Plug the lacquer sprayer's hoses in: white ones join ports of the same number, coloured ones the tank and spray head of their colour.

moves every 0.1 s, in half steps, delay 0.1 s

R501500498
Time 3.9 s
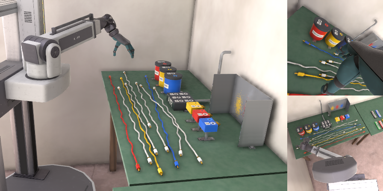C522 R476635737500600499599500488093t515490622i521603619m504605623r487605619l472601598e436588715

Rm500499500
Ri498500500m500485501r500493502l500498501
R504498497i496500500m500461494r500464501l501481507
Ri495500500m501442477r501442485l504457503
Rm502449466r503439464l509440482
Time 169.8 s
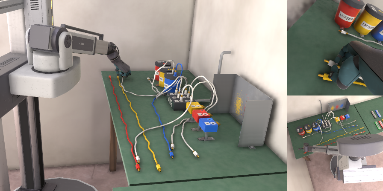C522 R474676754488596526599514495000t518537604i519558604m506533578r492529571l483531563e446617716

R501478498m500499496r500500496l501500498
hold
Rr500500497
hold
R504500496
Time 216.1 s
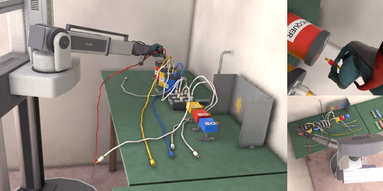C522 R544639758597524502498500600000t519537605i519557603m507533570r492529565l483531557e483617709

R502500496t500508494i501494497
hold
Rl501500501
hold
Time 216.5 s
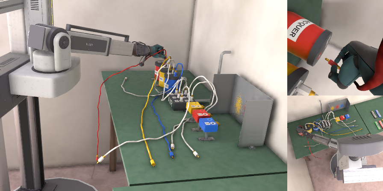C522 R544640758597524503497500600000t519536605i519557604m507533570r492529564l483531556e484617708

hold
hold
hold
hold
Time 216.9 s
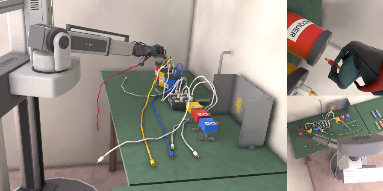C522 R544640758597524503497500600000t519536605i519557604m507533570r493529564l483531556e484617708

hold
hold
hold
hold
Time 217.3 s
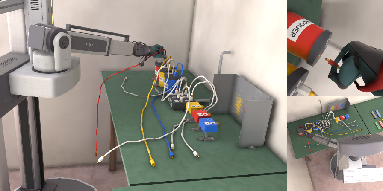C522 R544640758597524503497500600000t519536605i519557604m507533570r493529564l483531556e484617708

hold
hold
hold
hold
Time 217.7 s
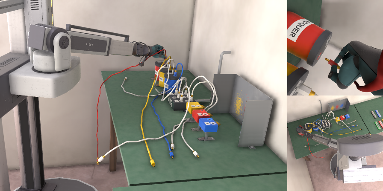C522 R544640758597524503497500600000t519536605i519557604m507533570r493529564l483531556e484617708

R502512496
R501524494
R503522495
R502512496
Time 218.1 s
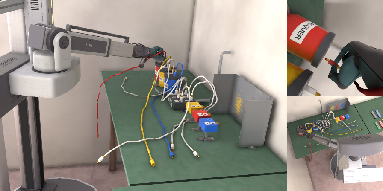C522 R544643758597524503497500600000t519536605i519557604m507533570r493529564l483531556e484620708

R501506498
R502506501
R501506503
R501506503
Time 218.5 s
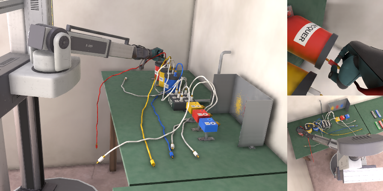C522 R544645758597524502497500600000t518536605i519557604m507533570r493529564l483531556e484621709

Rt500510493i502492495
R502504501t501512492i502490494
Rt501513491i502489493
Rt502515490i502487492
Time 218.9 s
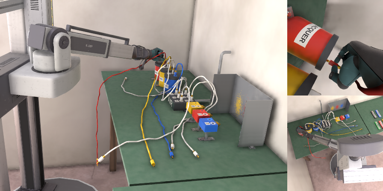C522 R544645758597524502497500600000t517536605i520557604m507533570r493529564l483531556e484622709

Rt503516488i503486490
Rt503517488
hold
hold
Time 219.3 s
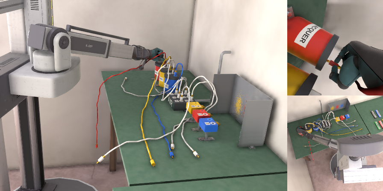C522 R544645758597524502497500600000t517537605i519557604m507533570r493529564l483531556e484622709

hold
hold
hold
hold
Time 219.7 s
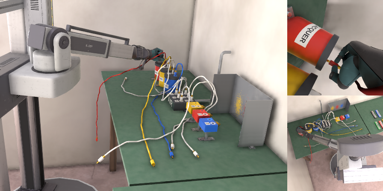C522 R544645758597524502497500600000t516537605i519557604m507533570r493529564l483531556e484622709

hold
hold
hold
hold
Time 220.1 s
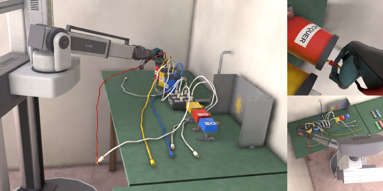C522 R544645758597524502497500600000t516537605i519557604m507533570r493529564l483531556e484622709

hold
hold
hold
hold
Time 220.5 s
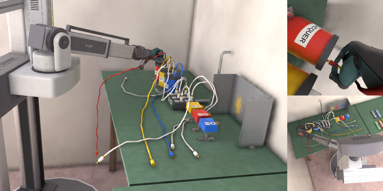C522 R544645758597524502497500600000t516537605i519557604m507533570r493529564l483531556e484622709

hold
hold
hold
hold
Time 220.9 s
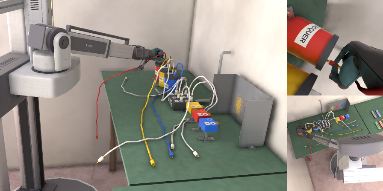C522 R544645758597524502497500600000t516536605i519557604m507533570r493529564l483531556e484622709

Rt504517487i503486491
hold
hold
hold
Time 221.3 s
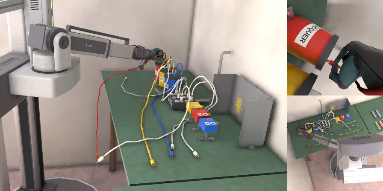C522 R544645758597524502497500600000t517536605i519557604m507533570r493529564l483531556e484622709

hold
hold
hold
hold
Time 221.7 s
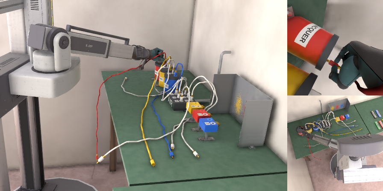C522 R544645758597524502497500600000t517536605i519557604m507533570r493529564l483531556e484622709

hold
hold
Rt504521484i504484488m500500501
R501506498t505529473i506476478l500500502
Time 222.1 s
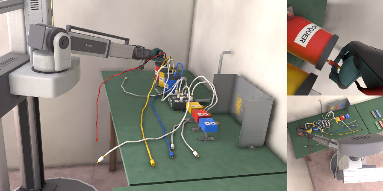C522 R544645758597524502497500600000t517537605i519557604m507533570r493529564l483531556e484622709

R502510496t506531469i507474474
R504512497l500500501
R506516496
R504514496m500500499
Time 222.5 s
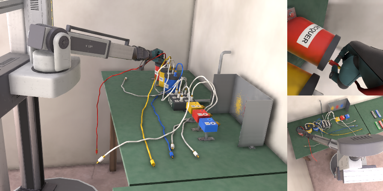C522 R544647758597524503497500600000t516537604i519557603m507533570r492529564l483531557e484623709

R504518496
R506520496
R506524496t507530473i508473472
R506524496
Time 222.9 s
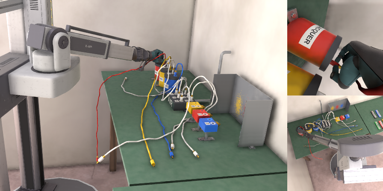C522 R544649758597525503497500600000t514539604i519559603m507533570r492529564l483531557e485625709

R506520496
hold
hold
hold
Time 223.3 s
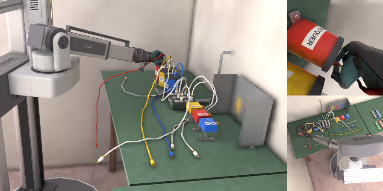C522 R544649758597525503497500600000t513540603i519560603m507533570r492529564l483531557e485625709

hold
hold
hold
hold
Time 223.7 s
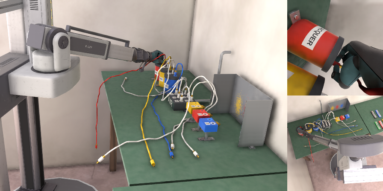C522 R544649758597525503497500600000t513540603i519560603m507533570r492529564l483531557e485625709

hold
hold
hold
hold
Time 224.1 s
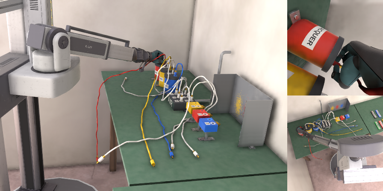C522 R544649758597525503497500600000t513540603i519560603m507533570r492529564l483531557e485625709

hold
hold
hold
hold
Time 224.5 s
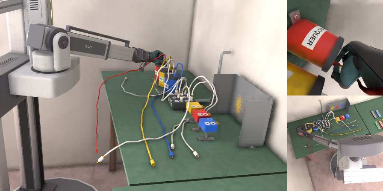C522 R544649758597525503497500600000t513540603i519560603m507533570r492529564l483531557e485625709

hold
hold
hold
hold
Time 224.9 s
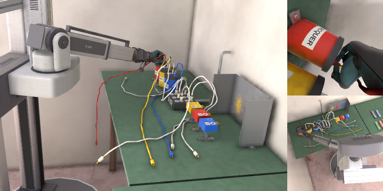C522 R544649758597525503497500600000t513540603i519560603m507533570r492529564l483531557e485625709

hold
hold
hold
R504506497t508525477i507473476l501500500
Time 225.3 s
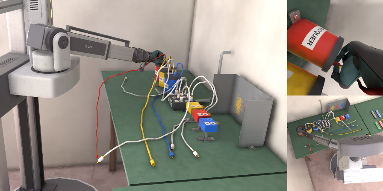C522 R544649758597525503497500600000t513540603i519560603m507533570r492529564l483531557e485625709

R503500499t508521482i506475481m500499499r499500498l501500498
R503490499t507518486i505478485m500499498r499499497
R504480500t506514489i504482489m500499498l501500498
R507474499t504511492i503487493r500499497
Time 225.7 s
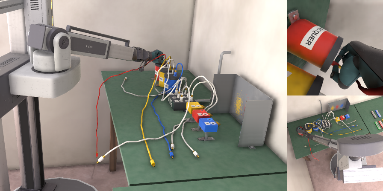C522 R544648758597525503497500600000t517538605i519557603m507532568r492528562l483531554e484624709

R510470498t501507495i501493497r500500499
R510476498t498506495i501495498m500500501l500500501
Rt496505495m500501501r500501501l500500502
Rt500505497m500501502l501500503
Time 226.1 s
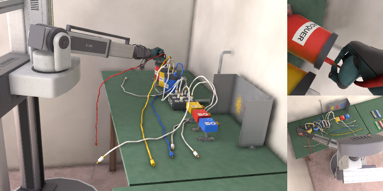C522 R545644759597524503497500600000t518538603i520555602m507532568r492528562l482531554e485621709

Rt500503499m500501503r499501502l501500503
Ri500497499m500501504l501500504
Rm500501504r499501502l501500504
Rm500501504r500501502l501500504
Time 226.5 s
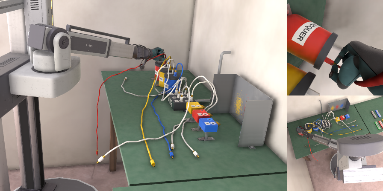C522 R545644759597524503497500600000t518538604i519555602m507533572r492529565l483530558e485621709

Rt500504498m500501505r500501503l501501505
Rm499501506r500500504l500501505
Rm499501505r499500504l500501505
R506502496m500501504r499500503l500500504
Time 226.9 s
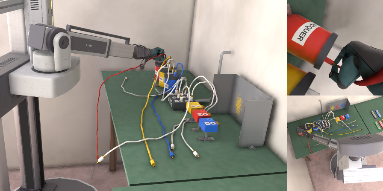C522 R545644759597524503497500600000t518538604i519555602m506534578r492530570l482531563e485621709

R507508495m500501503l501500503
R510510494r500501501l501500503
R512512495
R512512495
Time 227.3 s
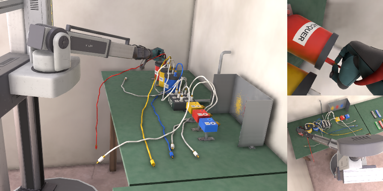C522 R545645758597524503497500600000t517539603i519556602m507535581r492530573l482531566e485622709

hold
hold
hold
hold
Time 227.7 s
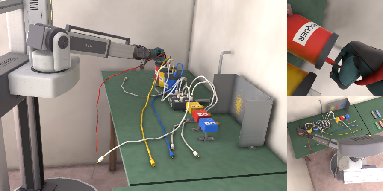C522 R545645758597525503497500600000t517539603i519556602m507535581r492531574l482531566e485622709

hold
hold
hold
R510512494
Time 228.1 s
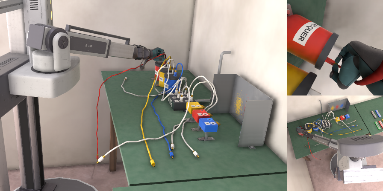C522 R545645758597525503497500600000t517539603i519556602m507535581r492531574l482531566e485622709

hold
hold
hold
hold
